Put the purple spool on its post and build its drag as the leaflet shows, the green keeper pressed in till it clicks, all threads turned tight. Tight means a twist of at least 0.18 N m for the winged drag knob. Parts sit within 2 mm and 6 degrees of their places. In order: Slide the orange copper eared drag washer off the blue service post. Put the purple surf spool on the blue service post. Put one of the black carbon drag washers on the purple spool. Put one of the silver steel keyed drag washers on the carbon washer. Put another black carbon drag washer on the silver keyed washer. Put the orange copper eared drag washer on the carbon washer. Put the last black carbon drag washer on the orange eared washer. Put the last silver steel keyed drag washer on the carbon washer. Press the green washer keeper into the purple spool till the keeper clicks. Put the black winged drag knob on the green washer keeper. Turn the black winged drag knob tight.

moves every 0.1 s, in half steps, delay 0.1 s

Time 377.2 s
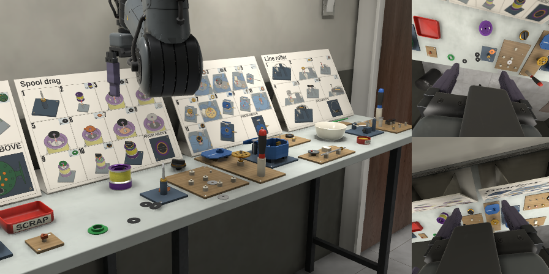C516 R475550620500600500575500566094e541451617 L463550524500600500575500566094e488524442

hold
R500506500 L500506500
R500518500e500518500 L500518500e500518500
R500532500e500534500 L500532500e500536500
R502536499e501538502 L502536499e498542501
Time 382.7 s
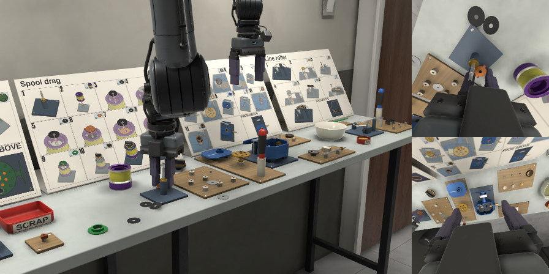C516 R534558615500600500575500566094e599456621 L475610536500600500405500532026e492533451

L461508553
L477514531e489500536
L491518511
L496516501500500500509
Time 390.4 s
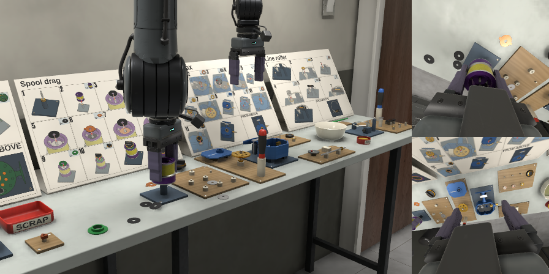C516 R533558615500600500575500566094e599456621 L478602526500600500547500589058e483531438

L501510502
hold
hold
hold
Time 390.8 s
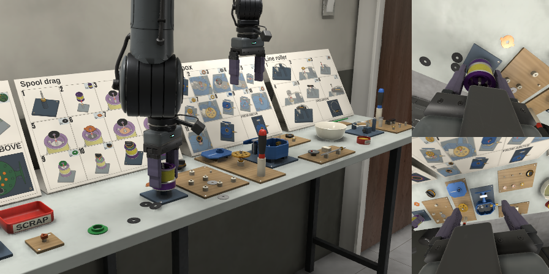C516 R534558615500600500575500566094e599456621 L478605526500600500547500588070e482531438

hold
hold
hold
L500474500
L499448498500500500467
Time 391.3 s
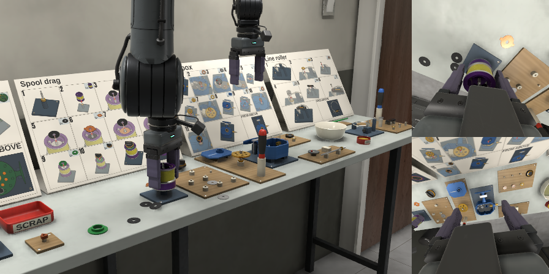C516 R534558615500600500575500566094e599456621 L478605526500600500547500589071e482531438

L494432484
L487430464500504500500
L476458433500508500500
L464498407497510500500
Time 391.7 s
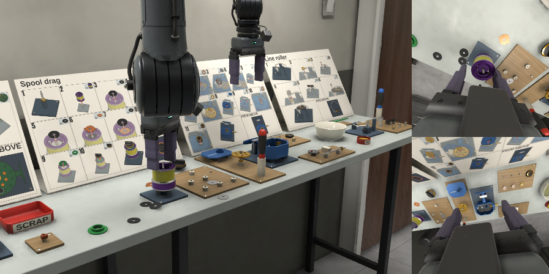C516 R534558616500600500575500566094e599456621 L476591523500600501548499588055e489530434

L460524397497512500500
L464540404500512500500
L467558417500512500500
L472572431500510500500e470482460
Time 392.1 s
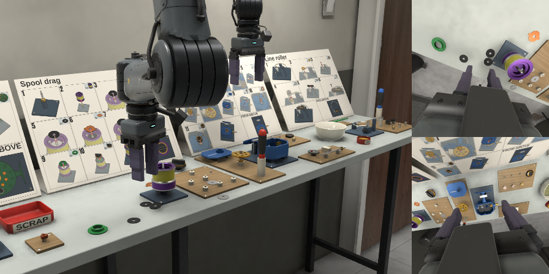C516 R534558615500600500575500566094e599456621 L468595502501600500555500584038e497523419

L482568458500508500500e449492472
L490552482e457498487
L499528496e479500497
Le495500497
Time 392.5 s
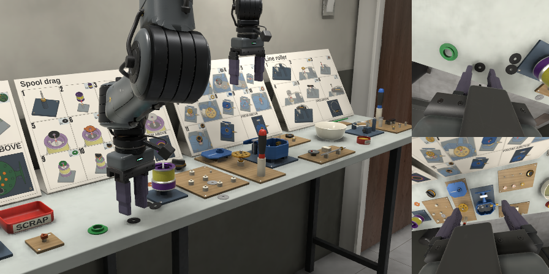C516 R533558615500600500575500566094e599456621 L464609492501600500560500580038e490520414

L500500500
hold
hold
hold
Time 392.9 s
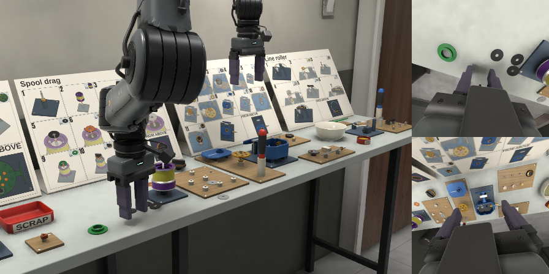C516 R534558615500600500575500566094e599456621 L464610492501600500560500580038e489521413

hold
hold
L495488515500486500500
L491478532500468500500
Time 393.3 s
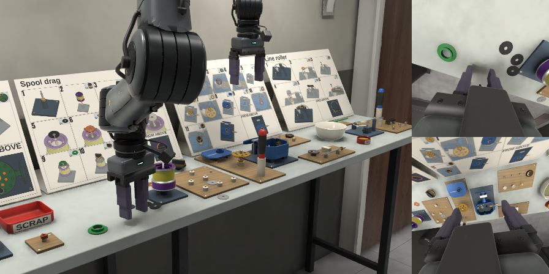C516 R534558615500600500575500566094e599456621 L464610492501600500560500580038e489521414

L486478554500448503500
L481486567500434503500
L480496560500442500500
L487504546500462500500
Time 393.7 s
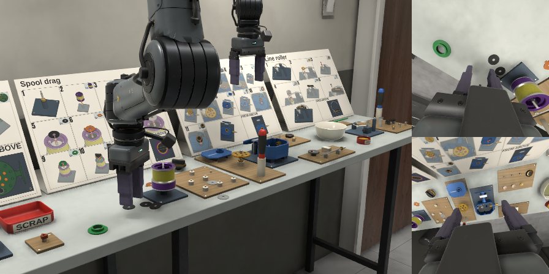C516 R534558615500600500575500566094e599456621 L461606502500600500527500596038e494525423

L493504522500482500500
L497502505500494500500
hold
hold
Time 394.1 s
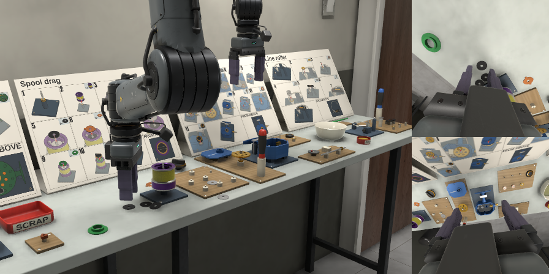C516 R533558615500600500575500566094e599456621 L459606508500600500508500600038e494527429

L498512504
L497526505
L497528505
L500526503
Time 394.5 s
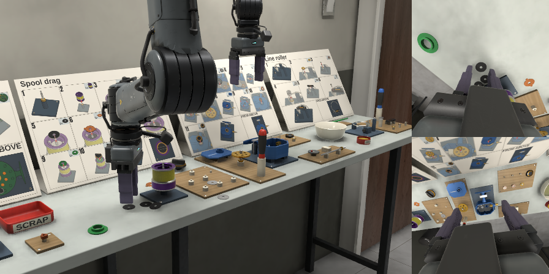C516 R534558615500600500575500566094e599456621 L459609509500600500508500600038e493528430

L501520502
L500512500
L500506500
hold
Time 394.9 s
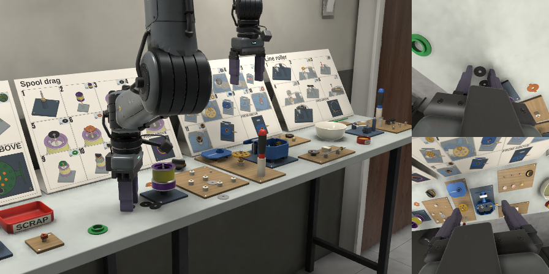C516 R534558615500600500575500566094e599456621 L459613510500600500508500600038e491529431

hold
L502502499500500500487
hold
hold
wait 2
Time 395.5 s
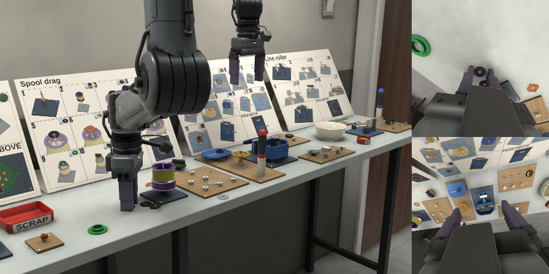C516 R534558615500600500575500566094e599456621 L459613510500600500509500600027e491529430

L499502498
hold
hold
L499486498
L500468500
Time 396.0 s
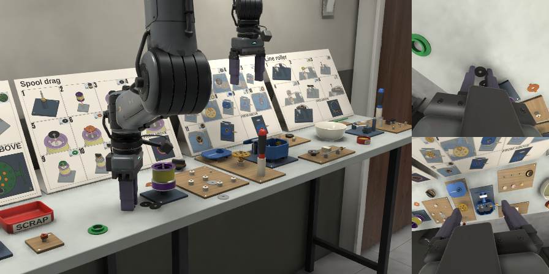C516 R534558615500600500575500566094e599456621 L459613510500600500509500600026e491528430

L505442506
L513422512
L527418524
L539426535
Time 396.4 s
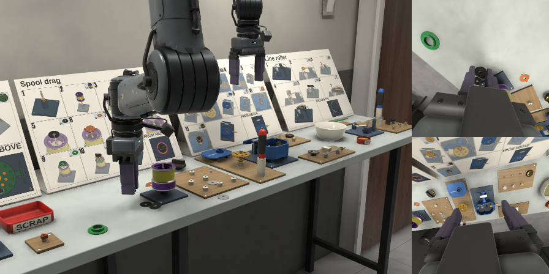C516 R534558615500600500575500566094e599456621 L460602511500600500508500600026e494528429

L552444547
L560462554
L555484550
L544502541
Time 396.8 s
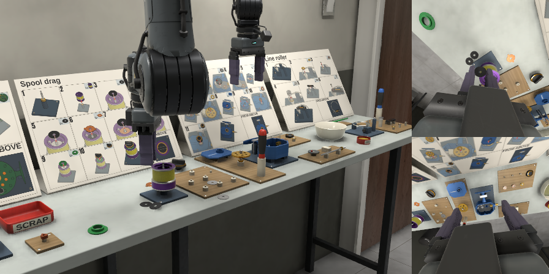C516 R534558615500600500575500566094e599456621 L471589520500600500508500600026e489529432

L527512524500500500500
L512516511
L504512502
hold
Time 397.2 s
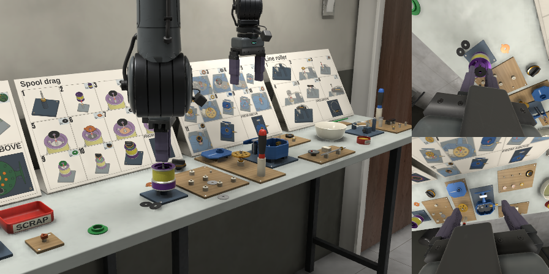C516 R534558615500600500575500566094e599456621 L478590526499600500508500600026e485531436

hold
hold
L499506498
L499512498
L500514500
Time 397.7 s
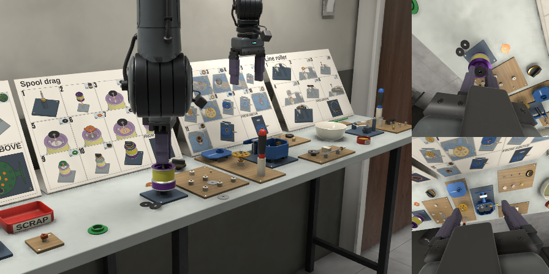C516 R534558615500600500575500566094e599456621 L478591526500600500508500600026e485531436

L500512500500500500509
hold
hold
hold
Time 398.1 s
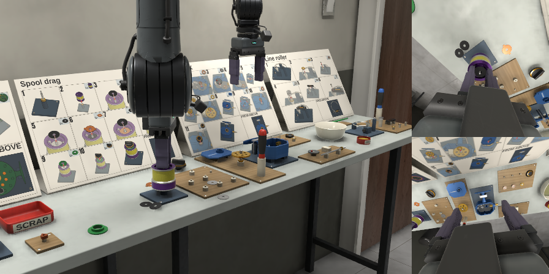C516 R534558615500600500575500566094e599456621 L478594526500600500508500600026e485531436

hold
hold
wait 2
L510486499500504500500
L527474500500510500500
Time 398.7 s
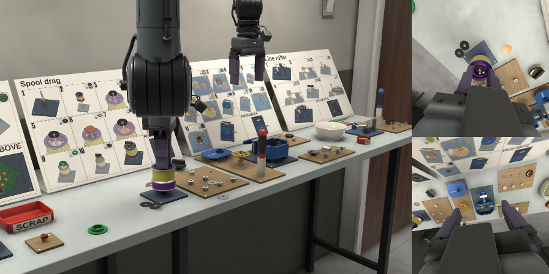C516 R534558615500600500575500566094e599456621 L478594526500600500508500600035e485531436

L561486497500528500500
L592510496500546500500
L604530494499558498500
L601540494499564498500
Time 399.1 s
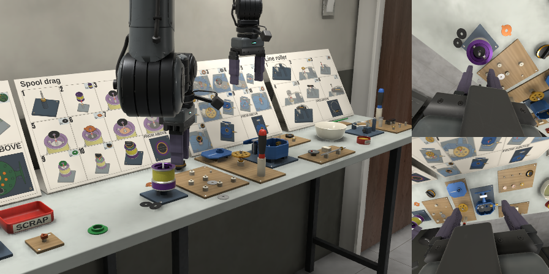C516 R534558615500600500575500566094e599456621 L490592526500600500529500596035e481531436

L591554495499562498500
L575566495500554500500
L548560498502538499500
L523548499500522497500
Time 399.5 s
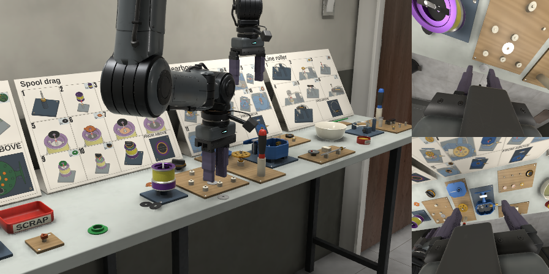C516 R534558615500600500575500566094e599456621 L510603525499600500568501573035e475532444

L509528498500510497500
L503508500
L498500501500500500500
hold
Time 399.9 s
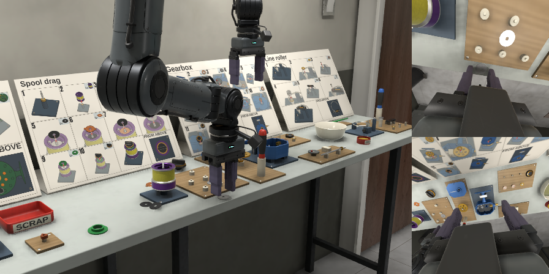C516 R534558615500600500575500566094e599456621 L513610524500600500575500566035e474532446

L501502502
L501510502
L501516504
L498518504
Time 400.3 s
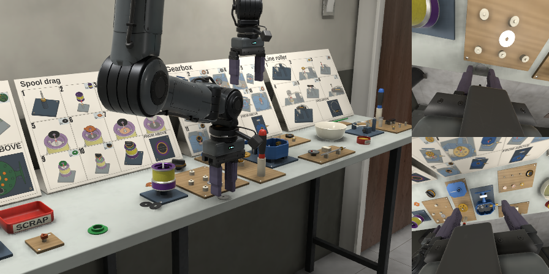C516 R534558615500600500575500566094e599456621 L513611524500600500575500566035e474532447

L500514503e495500510
Le495500507
L500502500500500500503
L500502500500500500503
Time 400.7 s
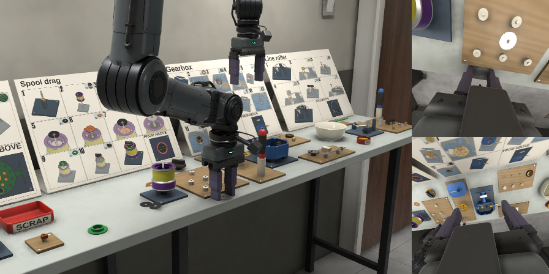C516 R533558615500600500575500566094e599456621 L513613525500600500575500566035e473532449

L500502500500500500489
hold
hold
hold
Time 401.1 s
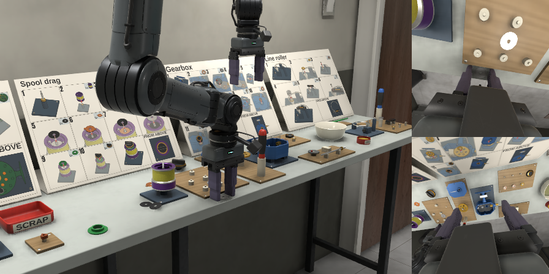C516 R533558615500600500575500566094e599456621 L513613525500600500575500566038e473532449

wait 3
L499502498500500500496
hold
hold
L499502498500500500510
hold
hold
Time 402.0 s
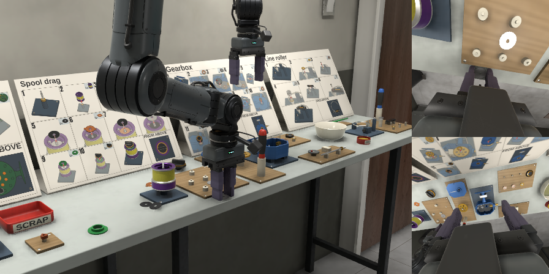C516 R534558615500600500575500566094e599456621 L513613525500600500575500566027e473532449

hold
hold
hold
hold
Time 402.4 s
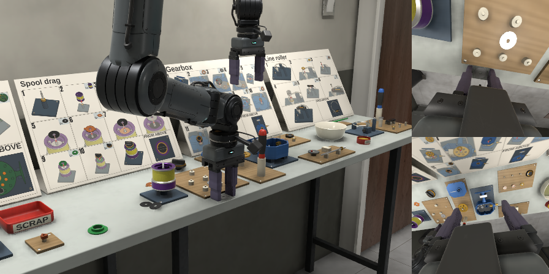C516 R534558615500600500575500566094e599456621 L513613525500600500575500566037e473532449

hold
L500494500
L500484500
L501480502
L503484500
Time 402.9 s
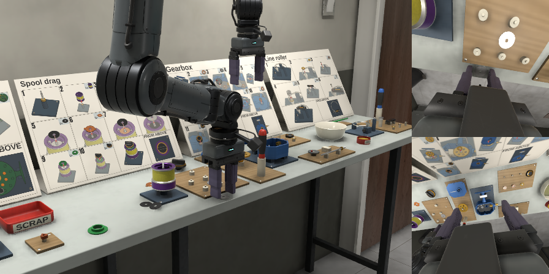C516 R534558615500600500575500566094e599456621 L513611525500600500575500566037e473532448

hold
L500498500
hold
hold
L502510499
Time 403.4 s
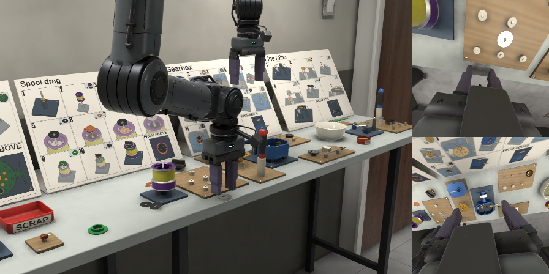C516 R534558615500600500575500566094e599456621 L513610525500600500575500566037e474532447

L502520496
L500520497
L500514500
hold
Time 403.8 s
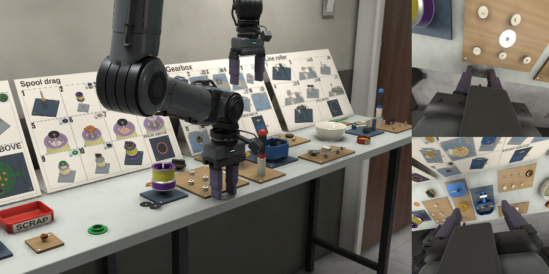C516 R534558615500600500575500566094e599456621 L514613524500600500575500566037e473532448

L500502500
hold
L500502500500500500487
hold
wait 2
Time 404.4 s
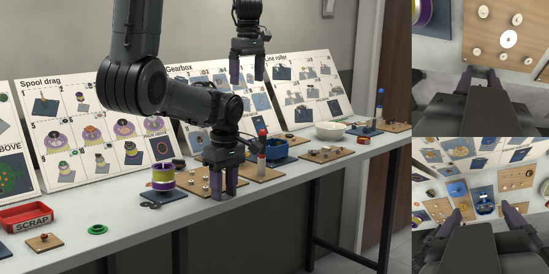C516 R534558615500600500575500566094e599456621 L514613525500600500575500566037e473532449

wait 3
L500502500500500500496
hold
hold
L500484500500502500500
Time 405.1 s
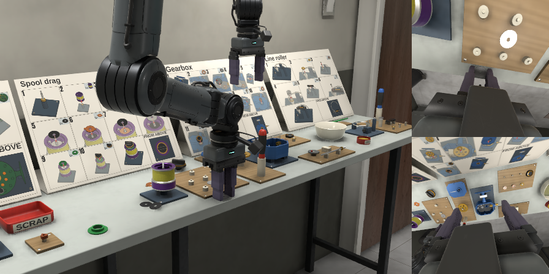C516 R534558615500600500575500566094e599456621 L514613525500600500575500566027e473532449

L496464501500508500500
L477440501498524501500
L453424501498540501500
L430428502500552500500
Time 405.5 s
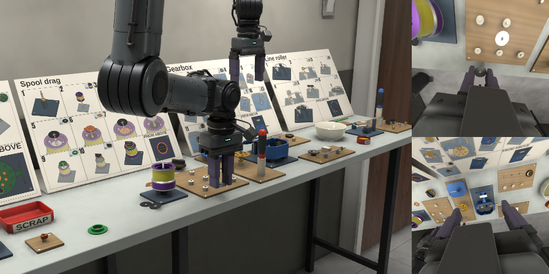C516 R534558615500600500575500566094e599456621 L510603525500600500583500555027e474532446

L416440504500558500500
L406452505498560501500
L403464505498558501500
L411478501498546501500
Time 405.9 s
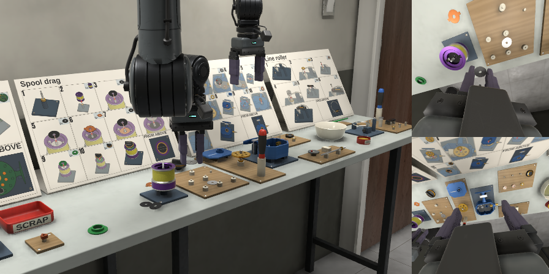C516 R534558615500600500575500566094e599456621 L492591526501600500599499515027e486531439

L426490501498532501500
L453504501498520501500
L477514501
L490512501501502502500
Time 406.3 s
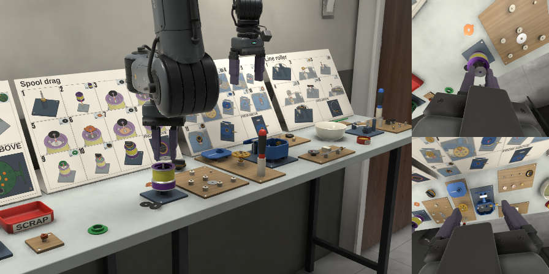C516 R534558615500600500575500566094e599456621 L478590526500600499600500494027e494531442

hold
L500500500500500500500
hold
hold
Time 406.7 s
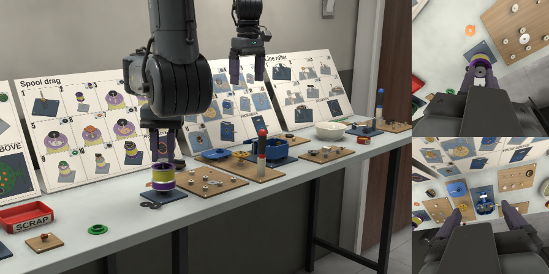C516 R534558615500600500575500566094e599456621 L478591526500600500600500493027e492532442

L502504499500502500500
L502508499500506500500
L502510499
L500510500
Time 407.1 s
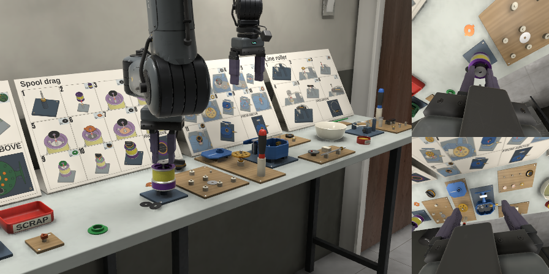C516 R534558615500600500575500566094e599456621 L478592526500600500600500491027e491532442

L500510500
L500508500500500500510
L500504500500500500509
hold
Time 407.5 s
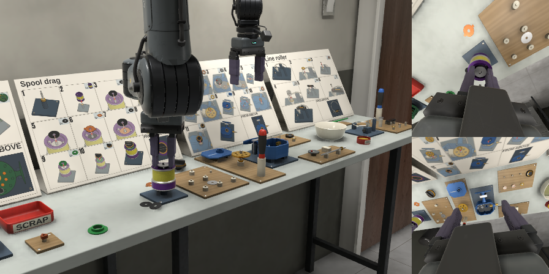C516 R534558615500600500575500566094e599456621 L478594526499600500600500491027e489532442

L502500499
hold
hold
hold
hold
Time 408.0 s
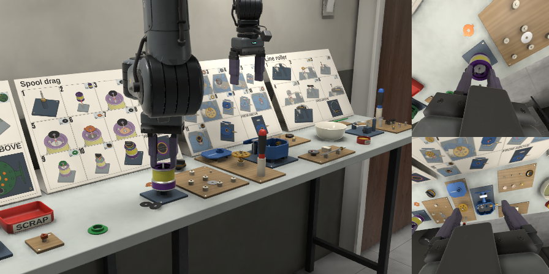C516 R534558615500600500575500566094e599456621 L478594526500600500600500491036e489532441

L499486496502506499500
L498474489503516497500
L497480476506536495500e557492498
L494494466511556491500e560488498
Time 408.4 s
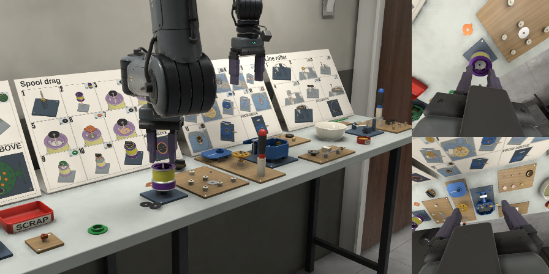C516 R534558615500600500575500566094e599456621 L477590524501600502598499481036e493531441

L493502464512564489500e556490497
L495504467515564492500e551486498
L495508470516564494500e550486499
L495510470517564496500e553484509
